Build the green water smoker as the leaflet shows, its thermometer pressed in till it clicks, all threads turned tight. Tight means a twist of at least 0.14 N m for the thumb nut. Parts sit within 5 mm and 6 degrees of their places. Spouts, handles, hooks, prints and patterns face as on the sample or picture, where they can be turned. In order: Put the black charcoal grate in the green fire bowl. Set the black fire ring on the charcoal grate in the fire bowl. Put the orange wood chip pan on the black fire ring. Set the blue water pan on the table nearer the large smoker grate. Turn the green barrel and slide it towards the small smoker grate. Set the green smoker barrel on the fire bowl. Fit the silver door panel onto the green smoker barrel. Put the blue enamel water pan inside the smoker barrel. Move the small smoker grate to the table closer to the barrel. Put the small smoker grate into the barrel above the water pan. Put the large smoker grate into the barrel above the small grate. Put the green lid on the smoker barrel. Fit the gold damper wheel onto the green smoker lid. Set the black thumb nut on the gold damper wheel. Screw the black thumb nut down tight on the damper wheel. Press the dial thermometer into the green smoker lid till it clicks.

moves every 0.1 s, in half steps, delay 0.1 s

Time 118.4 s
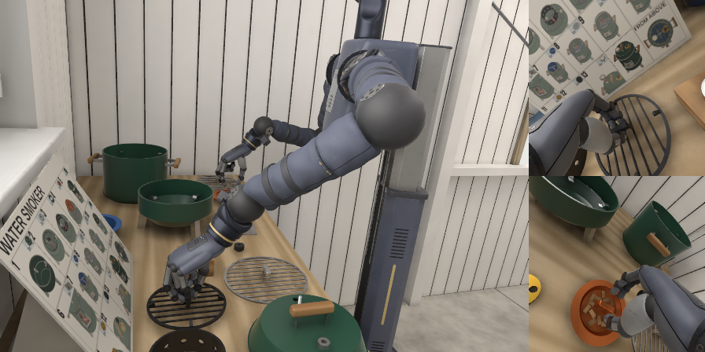C517 R480608575500600500403500474035t515522624i523572626m507572625r490540566l479539560e565575632 L472615418500600500595500533007t515465624i524444626m506443625r490457556l478458551e548516390

L488418562
L485428578
L480440590
L479450594e445528514
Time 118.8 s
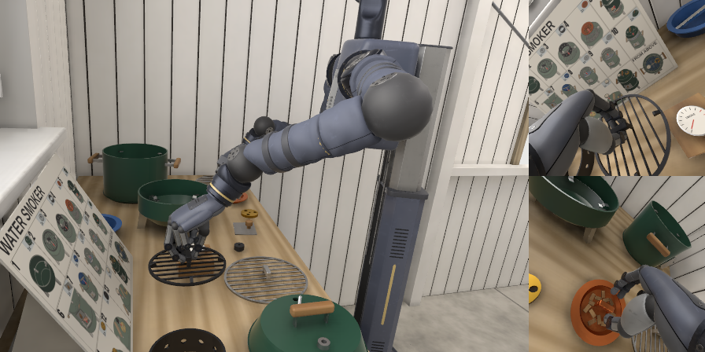C517 R480608575500600500403500474035t515522624i523572626m507572625r490540566l479539560e565575632 L469598430500600500595500533007t515465624i524444626m506443625r490457556l478458551e548514390

L478456596e431530521
L475460599
L476466602
L477470603
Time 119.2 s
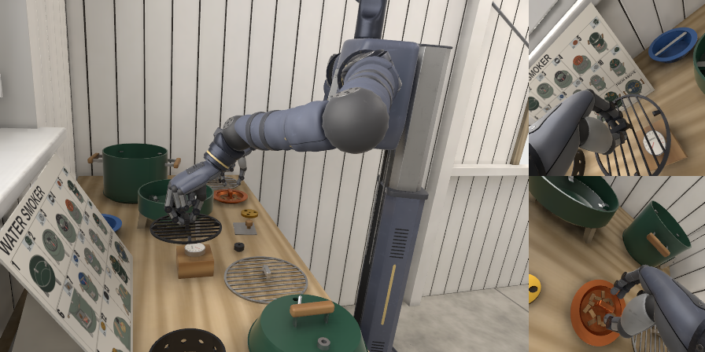C517 R480608575500600500403500474035t515522624i523572626m507572625r490540566l479539560e565575632 L464588451500600500595500533007t515465624i524444626m506443625r490457556l478458551e533521394

L474470603502502501500
L474474603e410528566
L474478603e409524576
L472480604e416524583
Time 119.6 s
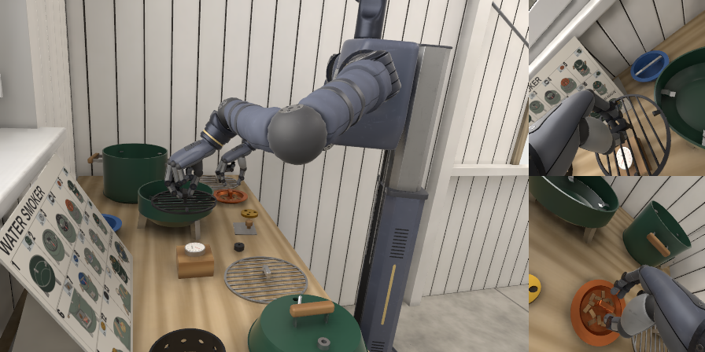C517 R480608575500600500403500474035t515522624i523572626m507572625r490540566l479539560e565575632 L458581477500600501595500532007t515465624i524444626m506443625r490457556l478458551e509531411

L472486604e423522590
L472490604e431518593
L470506600e442518592
L467526594e455522590
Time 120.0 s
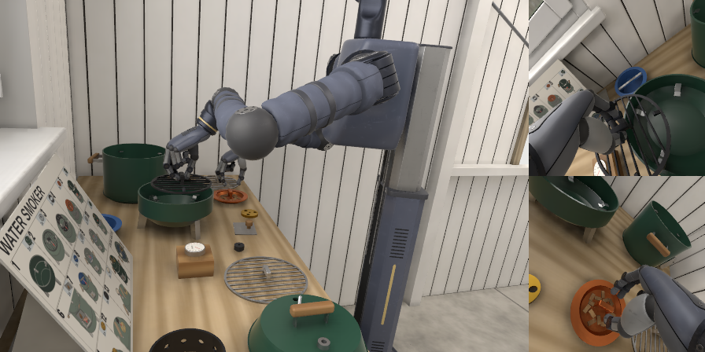C517 R480608575500600500403500474035t515522624i523572626m507572625r490540566l479539560e565575632 L451579499500600500595500532007t515465624i524444626m506443625r490457556l478458551e493535431

L473548571e475528568
L483568540e495532540
L493568515500500503500e507530516
L497554503e509524505
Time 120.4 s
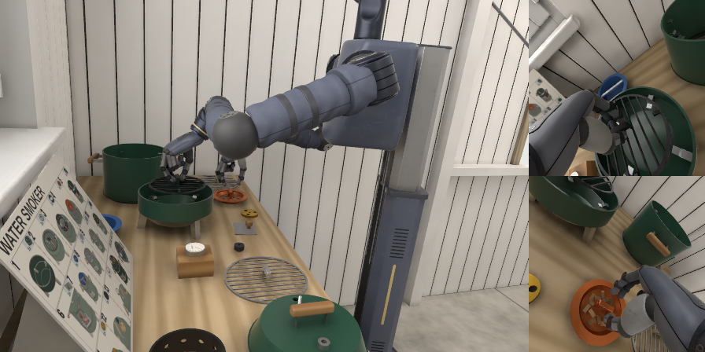C517 R480608576500600500403500474035t515522624i523572626m507572625r490540566l479539560e565575632 L446591512500600500595500532007t515465624i524444626m506443625r490457556l478458551e490542442

L500532500e507514498
L501512498
hold
hold
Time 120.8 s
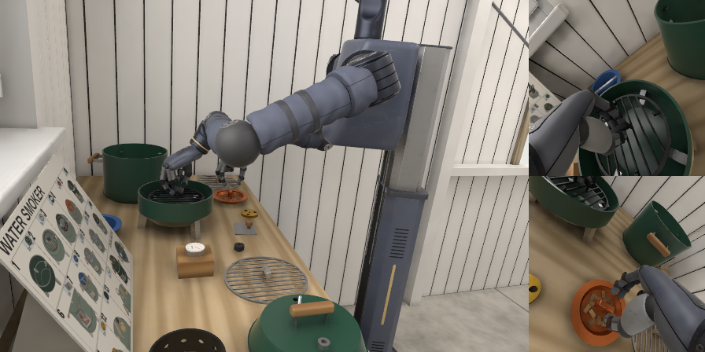C517 R480608575500600500403500474035t515522624i523572626m507572625r490540566l479539560e565575632 L446597512499600500595501532007t515465624i524444626m506443625r490457556l478458551e491544442

R500500500
L500498500
L500502500
L501514498503500500500
L503526497
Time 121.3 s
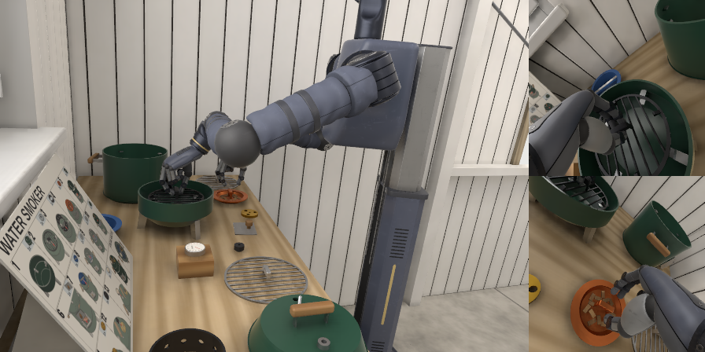C517 R480609575500600500403500474035t515522624i523572626m507572625r490540566l479539560e565575632 L446597512499600500595501532007t515465624i524444626m506443625r490457556l478458551e491544442

L501528498503500500500
L500522500
L500512500
hold
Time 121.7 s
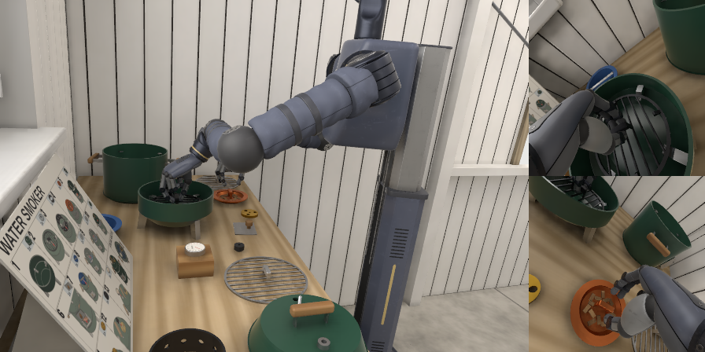C517 R480608575500600500403500474035t515522624i523572626m507572625r490540566l479539560e565575632 L446603512499600502595500532007t515465624i524444626m506443625r490457556l478458551e493546441

hold
Lt502486496i498508498m500506498
Lt501496499i499502499m500502499
L500496500t500501500i500499500m500499500
L500492500t500502500i500498500m500498500
L501472498500502500500t500503500i500497500m500497500
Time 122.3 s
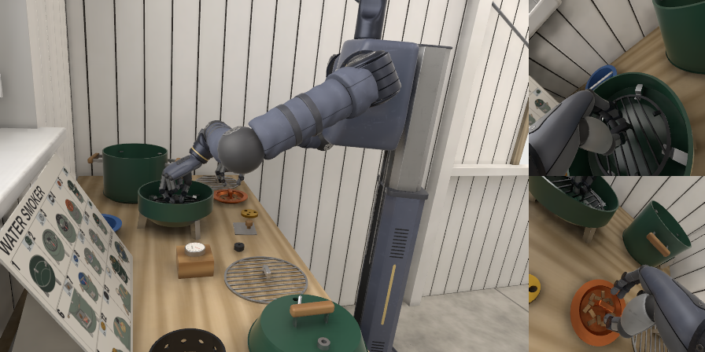C517 R480609575500600500403500474035t515522624i523572626m507572625r490540566l479539560e565575632 L446603512499600502595500532010t515467625i524442626m506441625r490457556l478458551e493547441

L502452494500506500500t500504500i500495500m500496500
L508442465500516500500t500511499i500486499m500488500r500503503l500500503e505460450
L513442433500524500500t500509499i500488499m500490500r500502506l500501504
L519458407500528500500t500506500m500493500l501502506
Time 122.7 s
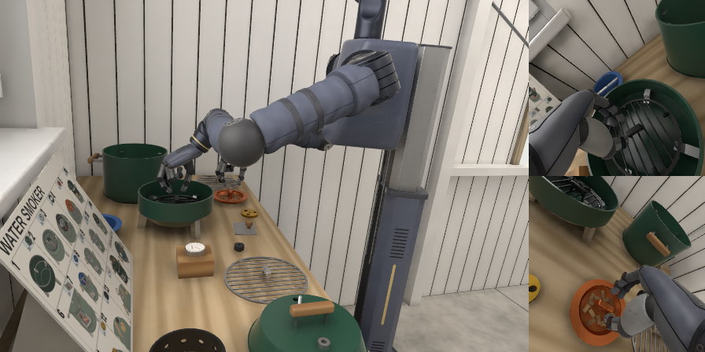C517 R480609576500600500403500474035t515522624i523572626m507572625r490540566l479539560e565575632 L447593507499600502597501524027t515475624i524432626m506433625r490459558l478459553e493542436

L523480397498530499500i500498500r500500503l501501503
L522494394498528499500r500500502l500500502
L522502394500526500500r500500502l500500502e587452401
L522506394500526500500r500500502
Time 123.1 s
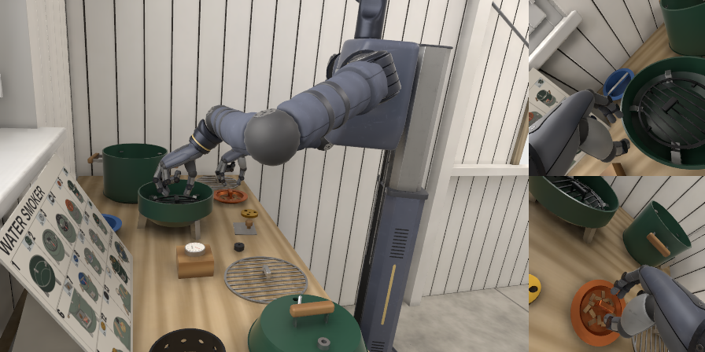C517 R480609575500600500403500474035t515522624i523572626m507572625r490540566l479539560e565575632 L452588485499600502600501503035t515479624i524428625m506428625r490460563l478460557e507533413

L522508394500524500500r500500502
L521512393500524500500r500500502
L521514393500524500500l501501501
L520516394500522500500
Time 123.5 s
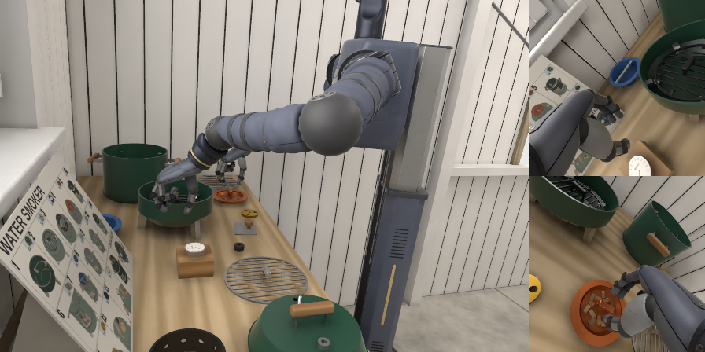C517 R480608575500600500403500474035t515522624i523572626m507572625r490540566l479539560e565575632 L457591459499600502598501482035t515479624i524428625m506428625r490460565l479460559e532520394

L520518394500522500500
L520520394498524499500
L520520397498524499500
L518520403500522500500
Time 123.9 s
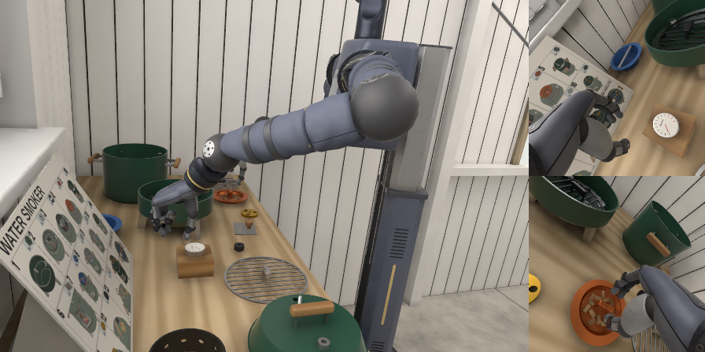C517 R480608575500600500403500474035t515522624i523572626m507572625r490540566l479539560e565575632 L462595439500600501594500467035t515479624i524428625m506428625r490460566l479461560e544514390

L518520409500520500500
L517520413500520500500
L514520413500520500500
L516522412500520500500
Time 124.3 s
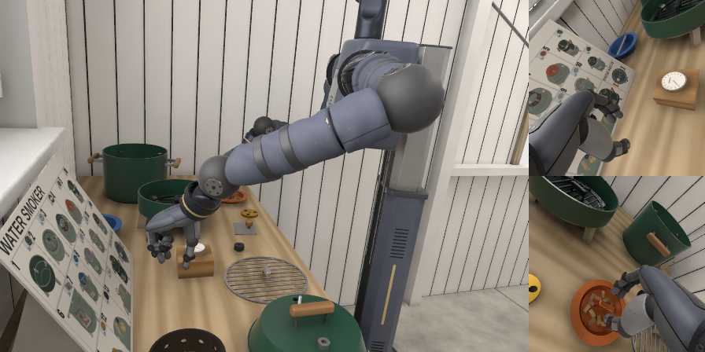C517 R480608575500600500403500474035t515522624i523572626m507572625r490540566l479539560e565575632 L466600416500600501588500452035t515479624i524428625m506428625r490460566l479461560e552510389

L518522406499522502500
L518524403499524502500
L517524410500524500500
L514520423500524500500
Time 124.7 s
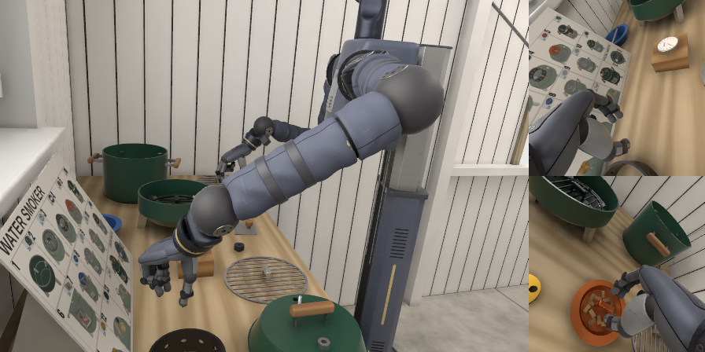C517 R480608575500600500403500474035t515522624i523572626m507572625r490540566l479539560e565575632 L470605395500600501579500438035t515479624i524428625m506428625r490460566l479461560e550512389

L509516442499520502500
L506512464499516502500
L503504484
hold
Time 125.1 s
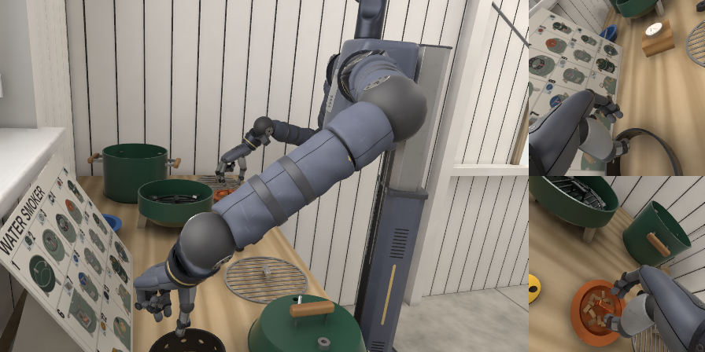C517 R480608575500600500403500474035t515522624i523572626m507572625r490540566l479539560e565575632 L472607387500600501571501430035t515479624i524428625m506428625r490460566l479461560e547515390

L500500500
hold
L500506500t500495500i500505500m500505500
L500524500498502499500
L500542500t500495500i500505500m500505500
